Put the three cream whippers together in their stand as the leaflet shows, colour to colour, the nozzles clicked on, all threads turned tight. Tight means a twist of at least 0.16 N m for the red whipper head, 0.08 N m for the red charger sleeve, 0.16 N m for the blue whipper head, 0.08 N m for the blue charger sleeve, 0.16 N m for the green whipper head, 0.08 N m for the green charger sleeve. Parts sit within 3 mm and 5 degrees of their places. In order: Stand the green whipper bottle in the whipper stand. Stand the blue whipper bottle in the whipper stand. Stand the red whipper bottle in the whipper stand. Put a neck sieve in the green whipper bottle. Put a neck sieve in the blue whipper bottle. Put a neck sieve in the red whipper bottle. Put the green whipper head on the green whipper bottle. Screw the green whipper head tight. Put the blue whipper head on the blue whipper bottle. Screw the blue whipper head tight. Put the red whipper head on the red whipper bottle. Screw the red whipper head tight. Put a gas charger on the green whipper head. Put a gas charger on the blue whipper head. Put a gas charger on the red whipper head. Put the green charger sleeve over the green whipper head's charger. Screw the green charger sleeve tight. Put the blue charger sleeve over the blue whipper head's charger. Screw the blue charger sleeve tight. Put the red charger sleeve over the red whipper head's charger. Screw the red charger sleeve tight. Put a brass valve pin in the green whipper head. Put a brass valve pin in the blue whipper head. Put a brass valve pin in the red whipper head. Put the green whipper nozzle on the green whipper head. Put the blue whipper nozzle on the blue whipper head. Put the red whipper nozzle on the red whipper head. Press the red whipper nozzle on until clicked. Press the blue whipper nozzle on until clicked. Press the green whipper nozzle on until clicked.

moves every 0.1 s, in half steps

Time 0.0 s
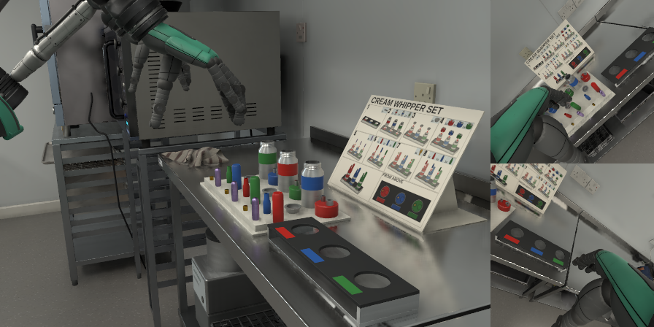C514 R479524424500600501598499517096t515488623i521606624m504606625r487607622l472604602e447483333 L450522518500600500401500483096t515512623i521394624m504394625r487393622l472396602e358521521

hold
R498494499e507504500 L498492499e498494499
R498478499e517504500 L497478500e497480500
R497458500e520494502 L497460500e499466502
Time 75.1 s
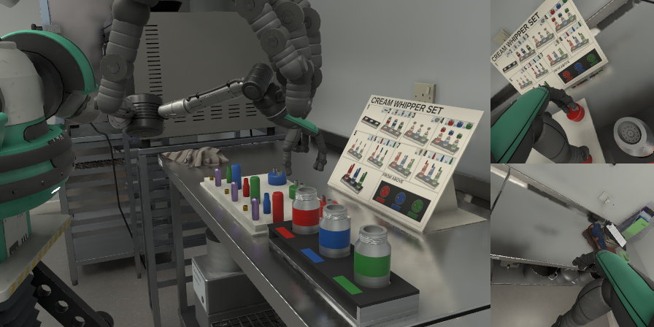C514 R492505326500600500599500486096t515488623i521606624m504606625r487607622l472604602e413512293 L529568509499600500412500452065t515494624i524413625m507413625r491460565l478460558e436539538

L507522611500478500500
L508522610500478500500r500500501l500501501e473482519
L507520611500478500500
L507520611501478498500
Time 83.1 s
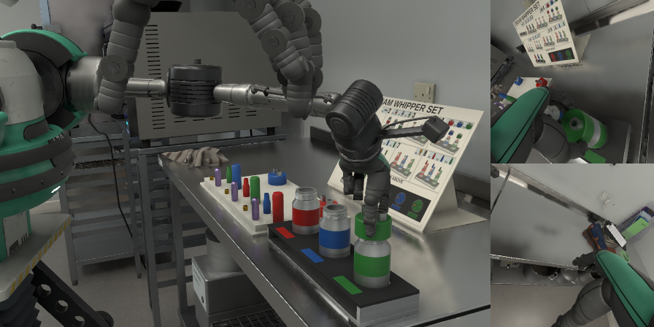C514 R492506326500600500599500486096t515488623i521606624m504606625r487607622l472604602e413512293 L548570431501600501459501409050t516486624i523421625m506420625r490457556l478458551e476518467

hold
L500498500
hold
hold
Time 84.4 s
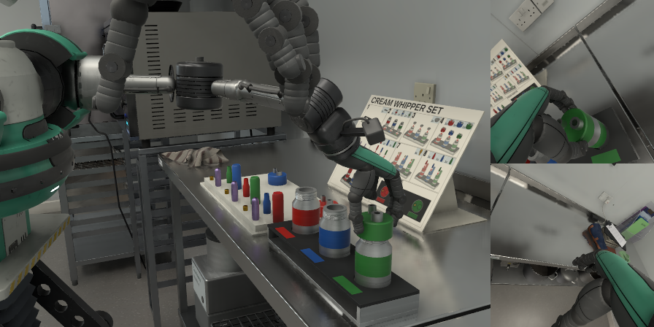C514 R492506326500600500599500486096t515488623i521606624m504606625r487607622l472604602e413512293 L548571430501600500407500464050t517486624i523421625m507420625r490457556l478458551e476518489

L497514501500616500500e477504595
L495512502502614501500
L495514502499608502500
L496512503499602502500e484510537
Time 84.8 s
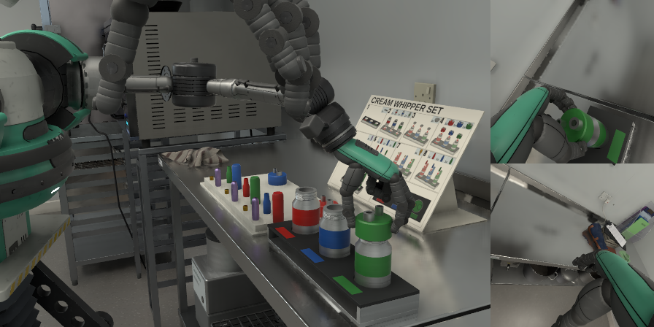C514 R492505326500600500599500486096t515488623i521606624m504606625r487607622l472604602e413512293 L547571430500600500407500538050t515485624i523421625m507420625r490457556l478458551e471519505

L498514503499596502500e490512517
L498514503499594502500e499518497
L498512503501594503500
L498512503501596503500
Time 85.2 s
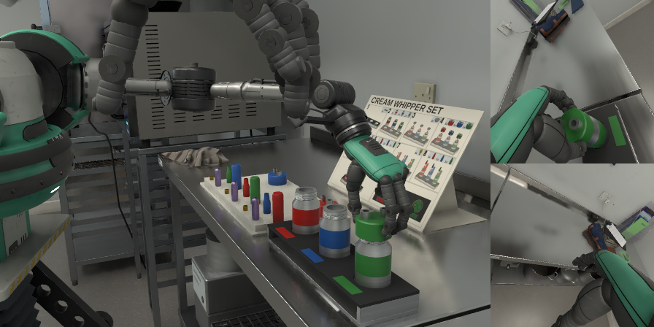C514 R492506326500600500599500486096t515488623i521606624m504606625r487607622l472604602e413512293 L548571430500600500449500586050t514485624i523421625m507420625r490457556l478458551e471521505

L500514504501598503500
L500512504499592502500
L498512503499580502500
L496512503502552501500
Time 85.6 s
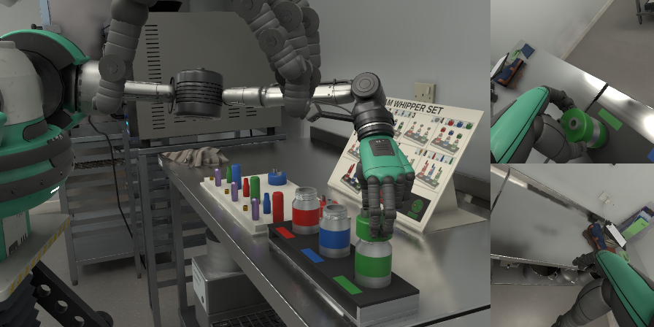C514 R492505326500600500599500486096t515488623i521606624m504606625r487607622l472604602e413512293 L548571431500600500504500600050t514486624i523421625m507420625r490457556l478458551e475523488

hold
hold
L498512503501500503500t504470494i499515498
hold
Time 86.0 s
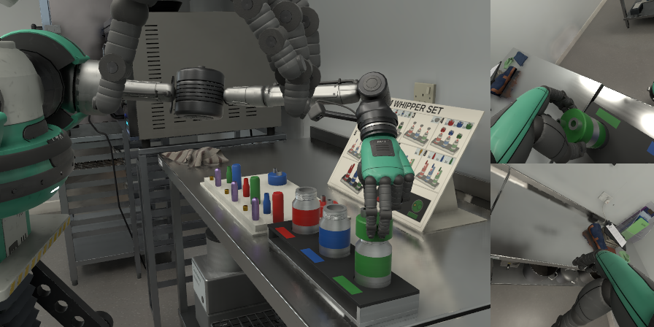C514 R492505326500600500599500486096t515488623i521606624m504606625r487607622l472604602e413512293 L548571431500600500509500600050t514486624i524421625m507420625r490457556l478458551e476522483

hold
L498510503t503482497i499509499m500509498
L498506503t500497500i499502500m500502500
Lt500501500i500499500m500499500
